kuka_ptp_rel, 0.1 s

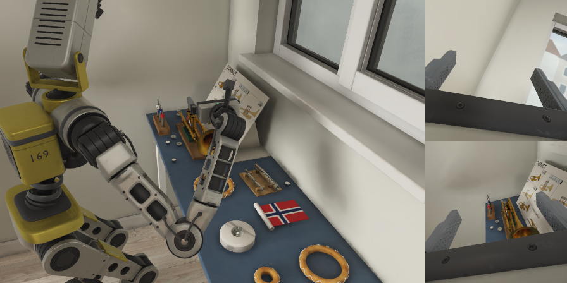R joints 19 48 17 123 -65 67 -29, 398 -206 348, 42 91 -7, 91 -42 2, 110. L joints 19 64 33 131 20 -34 -110, 381 396 594, 74 3 67, -20 -94 26, 110. Torso joints 329. Base. Camera -200 -924 763, 56 65 -52, 77 -64 2

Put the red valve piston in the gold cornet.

R: PTP_REL {A1 -0.19, A2 -0.09, A3 0.09, A4 0.04, A5 -0.02, A6 0.02, A7 -0.12}
L: PTP_REL {A1 1.04, A2 0.09, A3 -3.12, A4 -0.90, A5 -5.49, A6 5.86, A7 5.62}
SET_torso({t1 0.8})
